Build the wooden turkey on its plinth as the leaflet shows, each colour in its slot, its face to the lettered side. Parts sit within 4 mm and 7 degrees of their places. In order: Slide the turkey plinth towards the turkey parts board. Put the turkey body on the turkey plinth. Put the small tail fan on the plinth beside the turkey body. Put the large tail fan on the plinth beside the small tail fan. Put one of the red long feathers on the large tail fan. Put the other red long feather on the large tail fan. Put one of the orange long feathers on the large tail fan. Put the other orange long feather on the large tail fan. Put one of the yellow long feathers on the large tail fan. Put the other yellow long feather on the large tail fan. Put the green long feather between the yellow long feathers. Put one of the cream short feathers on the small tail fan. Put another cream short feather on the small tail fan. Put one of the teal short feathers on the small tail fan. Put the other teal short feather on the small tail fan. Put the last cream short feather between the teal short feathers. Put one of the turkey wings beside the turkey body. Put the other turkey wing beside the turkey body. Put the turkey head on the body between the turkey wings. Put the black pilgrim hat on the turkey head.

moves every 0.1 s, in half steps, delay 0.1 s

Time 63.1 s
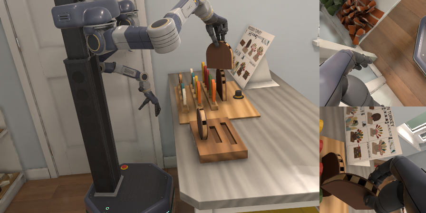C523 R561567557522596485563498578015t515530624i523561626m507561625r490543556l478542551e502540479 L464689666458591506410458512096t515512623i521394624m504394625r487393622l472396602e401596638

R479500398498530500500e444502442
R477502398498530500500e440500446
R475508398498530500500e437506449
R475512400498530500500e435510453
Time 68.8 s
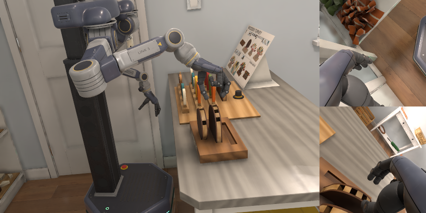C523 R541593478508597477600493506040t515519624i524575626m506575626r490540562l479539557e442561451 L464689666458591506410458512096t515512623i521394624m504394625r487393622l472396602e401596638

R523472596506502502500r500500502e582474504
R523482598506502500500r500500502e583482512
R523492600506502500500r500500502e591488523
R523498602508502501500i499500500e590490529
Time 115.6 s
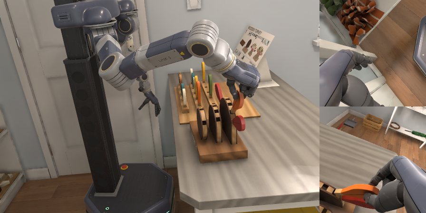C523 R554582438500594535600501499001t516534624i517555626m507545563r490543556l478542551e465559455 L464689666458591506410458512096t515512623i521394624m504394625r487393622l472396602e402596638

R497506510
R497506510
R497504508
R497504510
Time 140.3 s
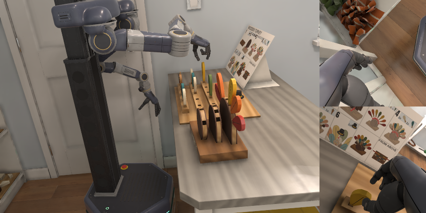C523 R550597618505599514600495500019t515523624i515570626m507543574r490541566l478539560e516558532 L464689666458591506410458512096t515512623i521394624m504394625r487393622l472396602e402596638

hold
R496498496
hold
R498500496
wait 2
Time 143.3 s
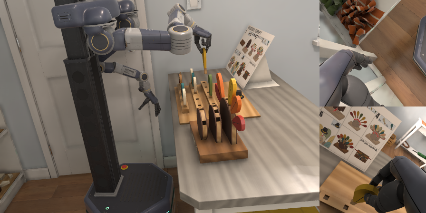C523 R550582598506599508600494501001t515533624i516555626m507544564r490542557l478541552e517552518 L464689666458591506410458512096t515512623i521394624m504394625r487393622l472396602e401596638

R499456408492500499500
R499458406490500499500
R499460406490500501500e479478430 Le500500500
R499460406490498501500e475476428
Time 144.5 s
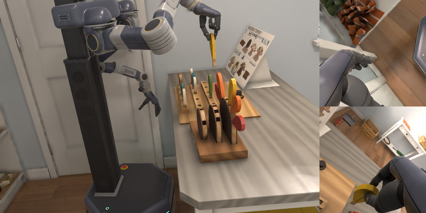C523 R551555535506599487600494504001t515533624i516555626m507545563r490542556l478542551e498539475 L464689666458591506410458512096t515512623i521394624m504394625r487393622l472396602e401596638

R497470404490500501500
R499482402492498499500
R499500402492498499500
R499526408492500499500e445530462
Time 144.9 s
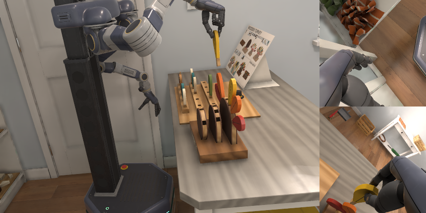C523 R551550513506598482600495505001t515533624i516555626m507545563r490542556l478542551e486537464 L464689666458591506410458512096t515512623i521394624m504394625r487393622l472396602e401596638

R498548418492500499500
R499566434492500499500
R500572450494500500500
R498562468496500500500
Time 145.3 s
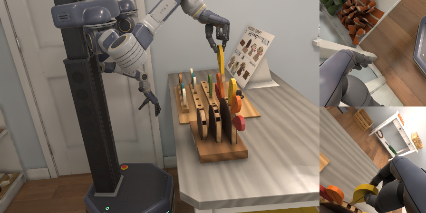C523 R551562496506597476600495505001t515533624i516555626m507545563r490542556l478542551e474546457 L464689666458591506410458512096t515512623i521394624m504394625r487393622l472396602e402596638

R499544480t503514495r500501499e482540497
R499522492498500500500e490526497
hold
hold
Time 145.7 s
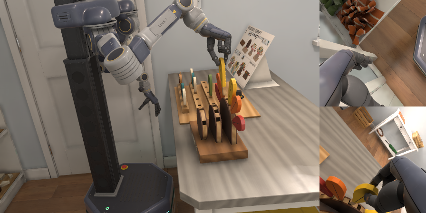C523 R551570492506597475600495506001t515534624i516555626m507545563r490543556l478542551e469555455 L464689666458591506410458512096t515512623i521394624m504394625r487393622l472396602e402596638

hold
R498498502
hold
hold
R498498504
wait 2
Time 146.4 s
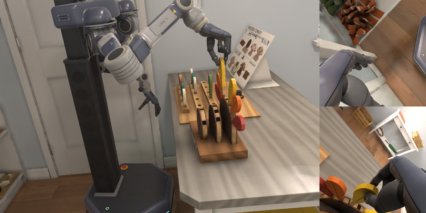C523 R551570492506597475600496505001t515534624i516555626m507545563r490543556l478542551e470554456 L464689666458591506410458512096t515512623i521394624m504394625r487393622l472396602e402596638

hold
R498500498500502498500
R500504496500504496500
R500506496
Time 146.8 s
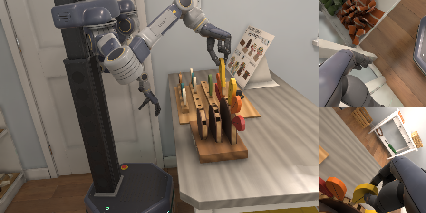C523 R551570492506596474600495504001t515534624i516555626m507545563r490543556l478542551e470555456 L464689666458591506410458512096t515512623i521394624m504394625r487393622l472396602e402596638

R498508498500502498500
R498508498
R498508498
R498508498
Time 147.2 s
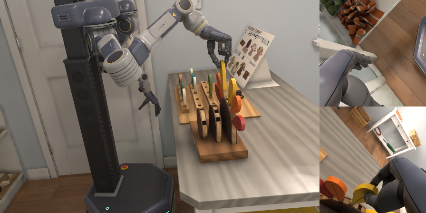C523 R551572491507596474600493503001t515534624i516555626m507545563r490543556l478542551e469556455 L464689666458591506410458512096t515512623i521394624m504394625r487393622l472396602e402596638

R498508496
R498508496
R496508498
R496508498
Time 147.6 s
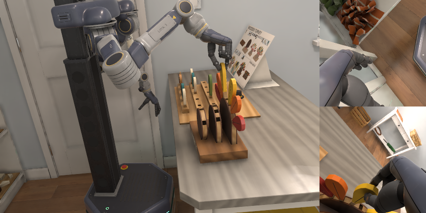C523 R551574490507596475600493503001t515534624i516555626m507545563r490543556l478542551e468558455 L464689666458591506410458512096t515512623i521394624m504394625r487393622l472396602e402596638

R498508498
R498508498
R498508496
R498508496
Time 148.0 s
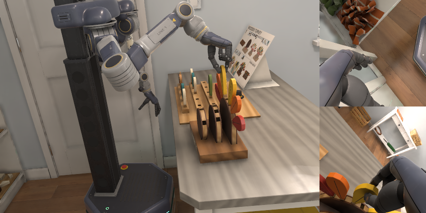C523 R551576489507596475600493503001t515534624i516555626m507545563r490543556l478542551e467560455 L464689666458591506410458512096t515512623i521394624m504394625r487393622l472396602e402596638

R498508498
R498506500
R498504500t501513496
hold
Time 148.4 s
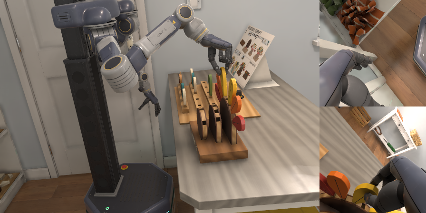C523 R551578489507596475600493503001t515534624i516555626m507545563r490543556l478542551e466561455 L464689666458591506410458512096t515512623i521394624m504394625r487393622l472396602e402596638

R498498500
hold
hold
hold
hold
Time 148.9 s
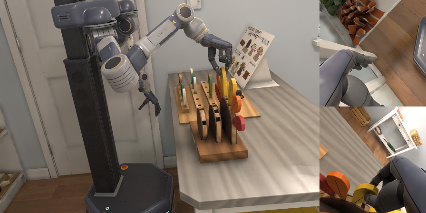C523 R551578489507596474600493503001t515534624i516555626m507545563r490543556l478542551e466561455 L464689666458591506410458512096t515512623i521394624m504394625r487393622l472396602e402596638

hold
R498500500t501507498i501493497
R498502500t500499500i500499500
Rt500498500i500501500
R498498500t500497500i500503500
R498494502t500497500i499504500
R498486506t500493500i499511500m500500502r500499502l500499501
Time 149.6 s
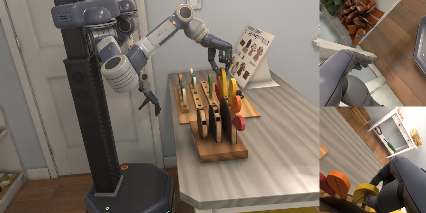C523 R551578489507596474600493503005t515531624i516557626m507545563r490543556l478542551e466561455 L464689666458591506410458512096t515512623i521394624m504394625r487393622l472396602e402596638

R497472514t500492500i499512499m500497504r500496503l501497503
R496458522t500495500m500500505r500499505l501498505
R495454538502500500500i500504500m500500504r500499503
R496460556506500500500m499500506r500501505l500500502
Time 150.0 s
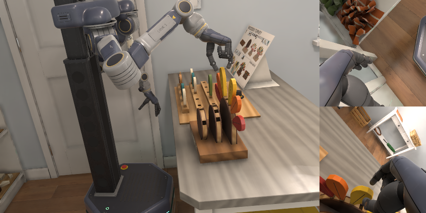C523 R551572491507596474600493503018t515523624i515569625m507543566r490540559l479539554e469558456 L464689666458591506410458512096t515512623i521394624m504394625r487393622l472396602e402596638

R496480578508500501500m499500506l500500502e545476517
R495500592508500501500m500500502
R497520596508500501500m500500502r500500502l500500502
R497534594510500501500m500500502
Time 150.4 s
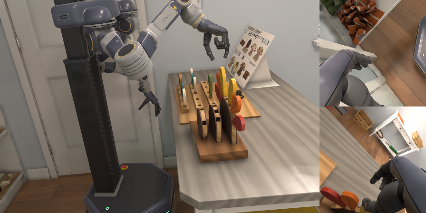C523 R551568507507598480600493503019t515523624i515570626m506544572r490541564l478539557e479553460 L464689666458591506410458512096t515512623i521394624m504394625r487393622l472396602e402595638

R497542590512500501500l500500502e546516535
R498542588512500501500r500499501e543516537
R498542588510500501500l501500501e543518539
R498544588510500501500
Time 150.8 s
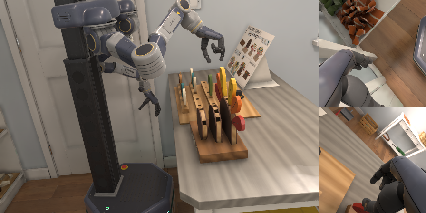C523 R551577528506599487600494502019t515523624i515570626m506543574r490541565l478539559e489556468 L464689666458591506410458512096t515512623i521394624m504394625r487393622l472396602e402596638

R498548586512502501500
R498550586512502501500
R498550582510500501500e531526546
R497550574508500499500
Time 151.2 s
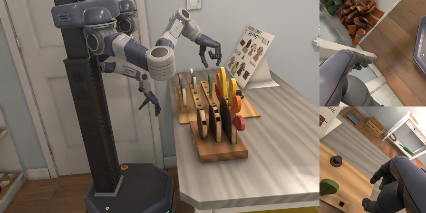C523 R551587547505600495600495501019t515523624i515570626m506543574r490540566l479539560e498563478 L464689666458591506410458512096t515512623i521394624m504394625r487393622l472396602e401596638

R496542554
R498530534504500500500
R499514516
R498504504
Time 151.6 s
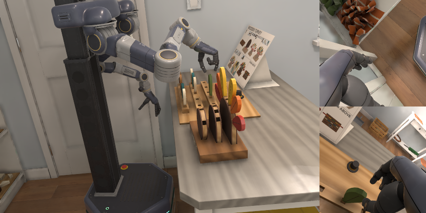C523 R551597560505600500600495500019t515523624i515570626m506543574r490540566l479539560e502567486 L464689666458591506410458512096t515512623i521394624m504394625r487393622l472396602e401596638

hold
hold
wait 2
R498498498
R498498496
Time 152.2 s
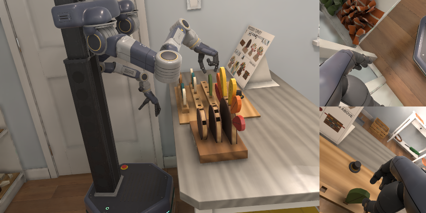C523 R551597561505600500600495500019t515523624i515570626m506543574r490540566l479539560e503568487 L464689666458591506410458512096t515512623i521394624m504394625r487393622l472396602e401596638

hold
hold
hold
R498514502500498500500t500504500i500494500
R498528502500496498500
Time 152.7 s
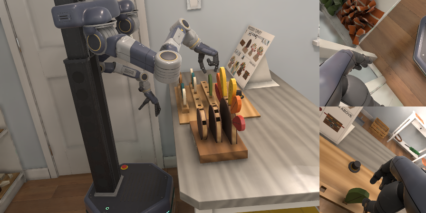C523 R551597560505600500600495500019t515523624i515570626m506543574r490540566l479539560e502568486 L464689666458591506410458512096t515512623i521394624m504394625r487393622l472396602e401596638

R498534500i500494500
R498534500t500503501i500494500e492512495
R498526500500500500500t500503501i500494500
R498514500t500504500i500494500
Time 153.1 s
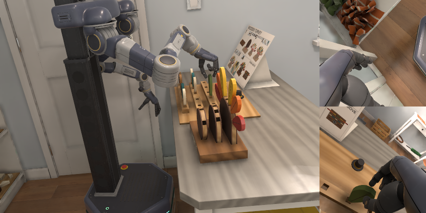C523 R551604561506600500600494502011t515527624i515563626m506543574r490540566l479539560e500571485 L464689666458591506410458512096t515512623i521394624m504394625r487393622l472396602e401596638

Rt500506500i501494500
Rt500506500i501494500
Rt500506500i501493500
Rt501504498i501495498
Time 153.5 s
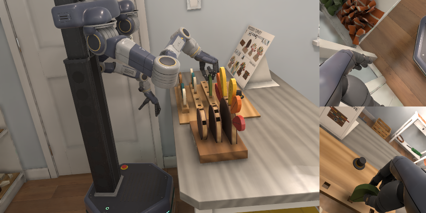C523 R551606561506600500600494502003t515532625i516557626m506543574r490540566l479539560e500572485 L464689666458591506410458512096t515512623i521394624m504394625r487393622l472396602e401596638

Rt501509497i502489496m500500498r500500498l500500498
Rt501515495i502486494m500500497r500500497
R498496500t502519494i502489495m500500497l501500497
R498488500t502518494i501491495m500500497r500500497
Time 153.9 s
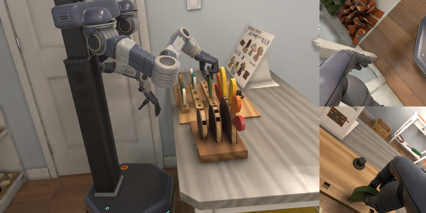C523 R551606561506600500600494502002t515530625i517552626m506544573r490540564l479539558e500572485 L464689666458591506410458512096t515512623i521394624m504394625r487393622l472396602e401596638

R498474500i502491495m500500497r500500497l501501497
R498460498t503518494i502489494m500500497
R497442484t503515495i503486494m500500497r500500497l500500498
R498426466m500500497l500500498e499462480
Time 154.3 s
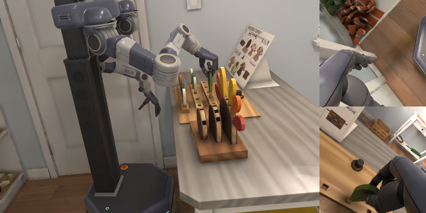C523 R551601560506600500600494502001t515534624i516555626m506544569r491540561l479540555e501570485 L464689666458591506410458512096t515512623i521394624m504394625r487393622l472396602e401596638

R500420448t502514496m500500497r499501497l500500498e490458467
R499420434e479462456
R499424426m500500497l500501499e471466452
R500426424
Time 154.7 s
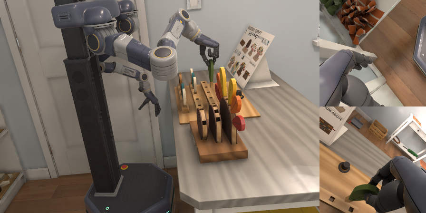C523 R551584550506600500600494502001t515534624i518555626m506544565r490541558l479540553e499562478 L464689666458591506410458512096t515512623i521394624m504394625r487393622l472396602e401596638

R500426422t503514496m500501498r500501499l500501499
R500428422500498502500
R500430420
R500430420i501485494r500501499l500501499e466468467
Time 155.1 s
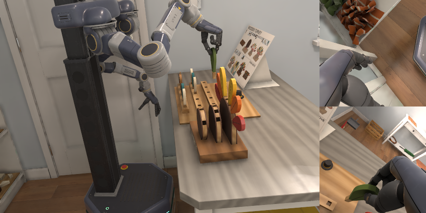C523 R551568533505600500600495503001t515534624i518555626m506545563r490542557l478541552e492556469 L464689666458591506410458512096t515512623i521394624m504394625r487393622l472396602e401596638

R502430418
R500432418
R500434418
R500434418
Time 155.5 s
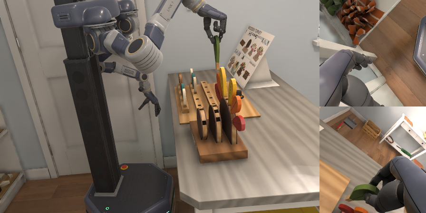C523 R551553514505600501600495503001t515534624i517555626m506545563r490542556l478542551e484550463 L464689666458591506410458512096t515512623i521394624m504394625r487393622l472396602e402596638

R500440414498498500500e471472480
R501452410e467478482 Le500502500
R499478404e465500479
R499508404e463520481
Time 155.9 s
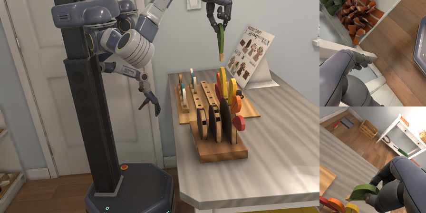C523 R552540495505600500600495504001t515534624i517555626m506545563r490542556l478542551e478544459 L464689666458591506410458512096t515512623i521394624m504394625r487393622l472396602e402596638

R500544414e461544483
R499572432e463558487
R499588456e464570493
R498588476e470568500
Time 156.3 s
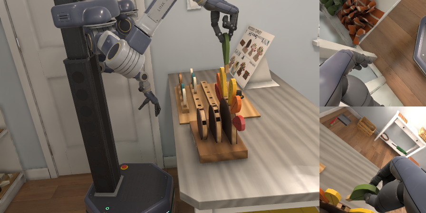C523 R552549476505600500600495504001t515534624i517555626m506545563r490542556l478542551e470552456 L464689666458591506410458512096t515512623i521394624m504394625r487393622l472396602e402596638

R497572492e474554502
R498550500
R498524502
hold
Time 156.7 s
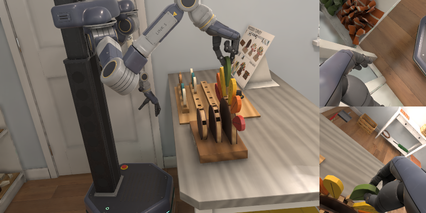C523 R552565472505600500600495504001t515534624i517555626m506545563r490542556l478542551e465564456 L464689666458591506410458512096t515512623i521394624m504394625r487393622l472396602e402596638

hold
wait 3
R498498504
hold
hold
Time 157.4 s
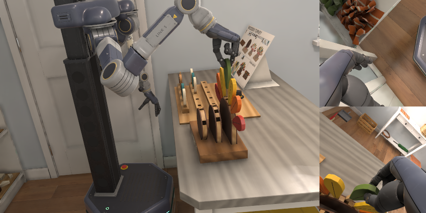C523 R552566473505600500600495504001t515534624i517555626m506545563r490542556l478542551e465565456 L464689666458591506410458512096t515512623i521394624m504394625r487393622l472396602e402596638

hold
hold
R498500502498504502500
R498502502496508504500
R498502504494508504500t504514495r500501500
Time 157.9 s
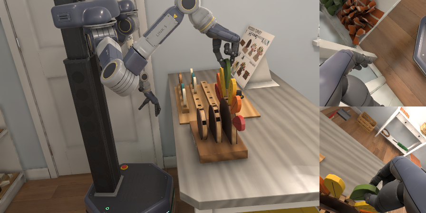C523 R552567473504600499600496502001t515534624i517555626m506545563r490542556l478542551e465564456 L464689666458591506410458512096t515512623i521394624m504394625r487393622l472396602e402596638

R498504504
R498506502
R498508500
R498510500
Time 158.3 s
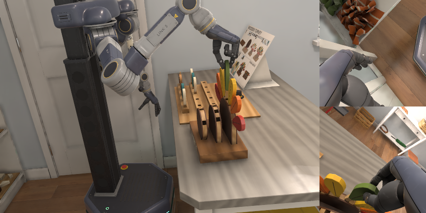C523 R552568473503600496600497500001t517534624i517555626m506545563r490543556l478542551e466564456 L464689666458591506410458512096t515512623i521394624m504394625r487393622l472396602e402596638

R498510502
R498510502t501514496i502486495
R498498500
hold
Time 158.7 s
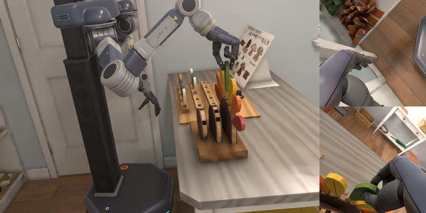C523 R552569473503600496600497500001t518534624i516555626m506545563r490543556l478542551e465565456 L464689666458591506410458512096t515512623i521394624m504394625r487393622l472396602e402596638

hold
Rt499513495
hold
hold
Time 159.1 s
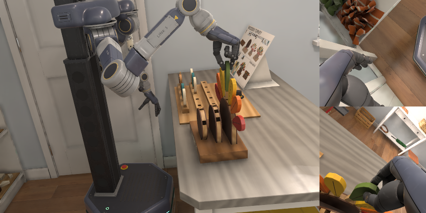C523 R552569473503600497600497500001t517534624i516555626m506545563r490543556l478542551e465565456 L464689666458591506410458512096t515512623i521394624m504394625r487393622l472396602e402596638

R498490502
R498484502500496500500
R498486502500492500500
R496490502498488498500
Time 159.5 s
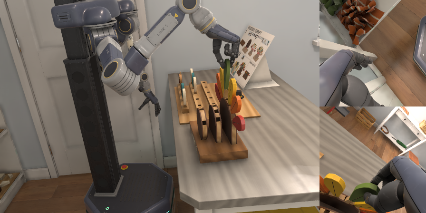C523 R552567473503600497600497502001t516534624i516556626m506545563r490543556l478542551e466564456 L464689666458591506410458512096t515512623i521394624m504394625r487393622l472396602e402596638

R496492502498488498500
R496494502500488498500
R498498502i503485494
R498502500500498500500
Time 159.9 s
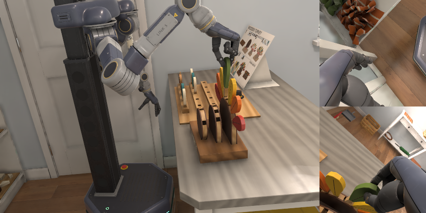C523 R552566473504600496599496510001t516534624i516556626m506545563r490543556l478542551e466564456 L464689666458591506410458512096t515512623i521394624m504394625r487393622l472396602e402596638

R498502502
R498500502
hold
hold
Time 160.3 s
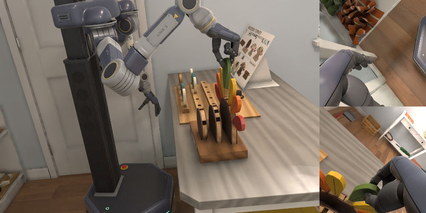C523 R552566473504600496599496511001t516534624i517555626m506545563r490543556l478542551e466564456 L464689666458591506410458512096t515512623i521394624m504394625r487393622l472396602e402596638

R498500502500502498500
R498500502498506498500
R498500500498510498500
R498500500498510496500
R496502502500510496500
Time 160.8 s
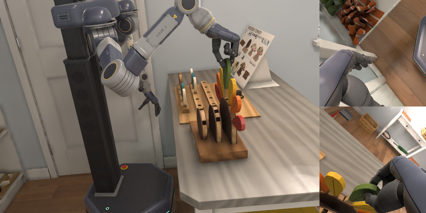C523 R552567473505600495600495506001t516534624i517555626m506545563r490543556l478542551e465565456 L464689666458591506410458512096t515512623i521394624m504394625r487393622l472396602e402596638

R496502502500510496500
R498500502498510496500
R498502502498510498500
R498504502500506498500
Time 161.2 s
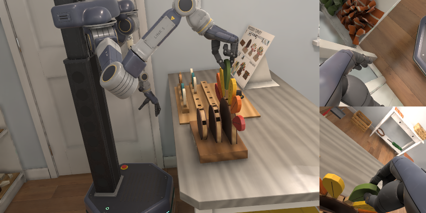C523 R552567473508600495600492499001t516534624i517555626m506545563r490543556l478542551e464567456 L464689666458591506410458512096t515512623i521394624m504394625r487393622l472396602e402596638

R498506502
R498508500
R498508500
R498508502
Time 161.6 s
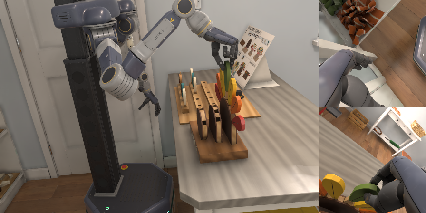C523 R552569473508599495600491496001t516534624i517555626m506545563r490543556l478542551e463568457 L464689666458591506410458512096t515512623i521394624m504394625r487393622l472396602e402596638

R498510502
R498510502e494504500
R498508502e492500497
R498508502
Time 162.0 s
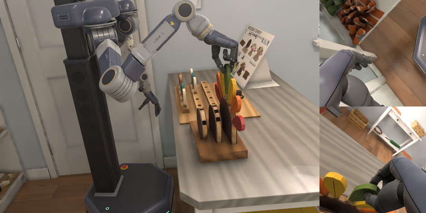C523 R552572473508599494600491496001t516534624i517555626m506545563r490543556l478542551e463570457 L464689666458591506410458512096t515512623i521394624m504394625r487393622l472396602e402596638

R498508502
R498508502
R498508502
R498510502
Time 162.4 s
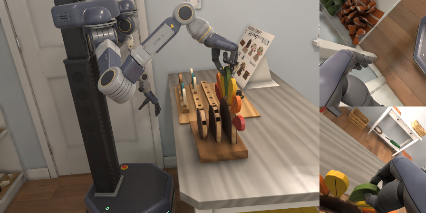C523 R552574473508599494600491496001t516534624i517555626m506545563r490543556l478542551e462571457 L464689666458591506410458512096t515512623i521394624m504394625r487393622l472396602e402596638

R498510500
R498506500
hold
Rt502513497
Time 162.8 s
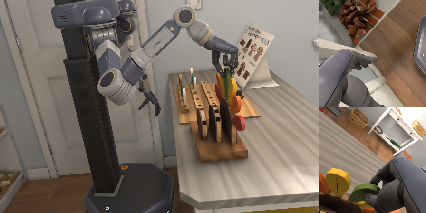C523 R552576473509599494600491496001t516534624i517555626m506545563r490543556l478542551e461572457 L464689666458591506410458512096t515512623i521394624m504394625r487393622l472396602e402596638

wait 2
Rt501507498i501492497
R498504502t500500499i500499500
Rt500498500i500501500
R500500500t500498500i500503500
R500494500t500497500i500504500
